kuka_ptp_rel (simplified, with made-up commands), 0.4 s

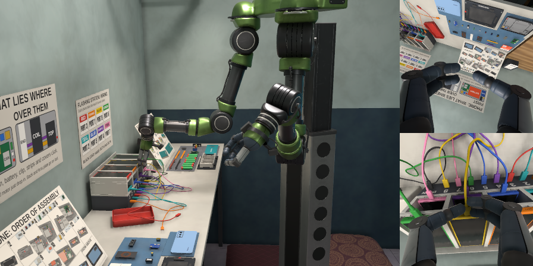R joints 16 11 85 -41 -90 -80, 527 -422 140, 19 -8 -98, 40 92 1, 4, tips 0 -10 127, 12 9 130, -12 12 130. L joints 55 4 131 27 -95 -135, 424 451 399, 56 -47 -68, 41 87 -26, 20, tips 0 19 129, 12 -18 130, -12 -18 131. Torso joints 779. Base. Camera 811 1475 735, -28 -93 -23, -95 30 -3

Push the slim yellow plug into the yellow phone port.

R: PTP_REL {A1 -0.10, A2 -0.89, A3 1.12, A4 -0.01, A5 -0.23, A6 -0.06}
R: GRIP(0.0)
L: PTP_REL {A1 0.07, A2 -0.01, A3 0.02, A4 0.06, A5 -0.02, A6 -0.03}
L: GRIP(20.1)
